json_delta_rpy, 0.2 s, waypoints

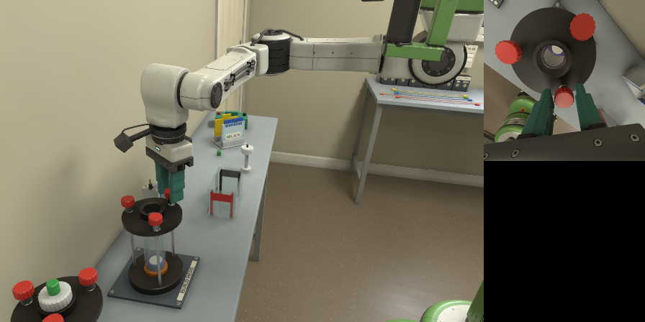R 833 340 205, 1 0 -100, 86 -52 1, 33. Base. Camera 546 929 619, 20 -86 -46, -97 -25 5

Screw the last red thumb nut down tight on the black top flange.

{"arm": {"position": {"x": 0.0, "y": 0.0, "z": 0.1}, "rotation": {"roll": 0.0, "pitch": 0.0, "yaw": -20.0}, "grip": 0.25}}
